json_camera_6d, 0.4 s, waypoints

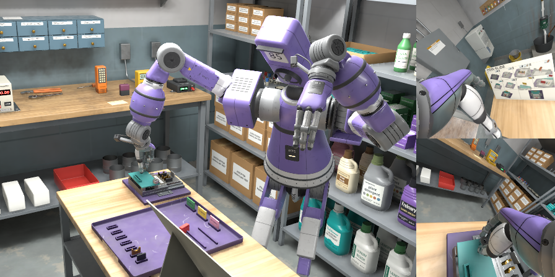R -258 117 1838, -4 94 35, 15 -34 93, 17, tips 16 28 125, 24 60 126, 7 60 126, -10 40 65. L 233 -6 1127, -4 94 35, 39 -31 87, 96, tips 15 12 123, 21 -106 124, 4 -106 125, -13 -107 122. Base. Camera 834, 4 -94 -35
{"right": {"position": [-0.258, 0.117, 1.838], "rotation": [-0.987, -0.090, 0.132, 0.155, -0.342, 0.927], "gripper": 0.017, "thumb": [0.016, 0.028, 0.125], "index": [0.024, 0.060, 0.126], "middle": [0.007, 0.060, 0.126], "ring": [-0.010, 0.040, 0.065]}, "left": {"position": [0.233, -0.006, 1.127], "rotation": [-0.921, -0.174, 0.349, 0.388, -0.308, 0.869], "gripper": 0.096, "thumb": [0.015, 0.012, 0.123], "index": [0.021, -0.106, 0.124], "middle": [0.004, -0.106, 0.125], "ring": [-0.013, -0.107, 0.122]}, "base": [0.000, 0.000, 0.000]}

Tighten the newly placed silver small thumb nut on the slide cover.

{"right": {"position": [-0.258, 0.118, 1.837], "rotation": [-0.786, -0.252, 0.565, 0.617, -0.257, 0.744], "gripper": 0.000, "thumb": [0.016, 0.045, 0.120], "index": [0.022, 0.053, 0.123], "middle": [0.006, 0.054, 0.122], "ring": [-0.010, 0.040, 0.062]}, "left": {"position": [0.233, -0.005, 1.126], "rotation": [-0.921, -0.174, 0.349, 0.388, -0.309, 0.869], "gripper": 0.096, "thumb": [0.015, 0.012, 0.123], "index": [0.021, -0.106, 0.124], "middle": [0.004, -0.106, 0.125], "ring": [-0.013, -0.107, 0.122]}, "base": [0.000, 0.000, 0.000]}
